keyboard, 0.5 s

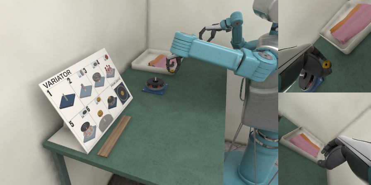R 429 361 1303, -29 94 19, -79 -35 51, 24, tips 15 27 124, 21 66 125, 4 66 125. L 201 493 1115, -1 100 1, 88 1 -48, 15, tips 15 -25 124, 16 -66 125, 6 -44 63. Base. Camera 565, 0 50 86, 100 0 0

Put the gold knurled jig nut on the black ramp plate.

L> a55 r28 s53 x14
